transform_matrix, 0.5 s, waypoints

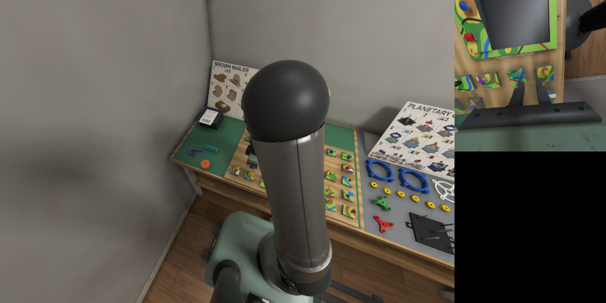R 369 187 78, 0 0 -100, -100 5 0, 25. Base. Camera -3 176 724, 51 20 -84, 37 -93 0
matrix: -0.049 -0.999 0.002 0.369 -0.999 0.049 0.001 0.187 -0.001 -0.002 -1.000 0.078; gripper: 0.025
base: 0.000 0.000 0.000

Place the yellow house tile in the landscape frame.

matrix: -0.054 -0.999 0.003 0.337 -0.999 0.054 -0.001 0.253 0.001 -0.003 -1.000 0.074
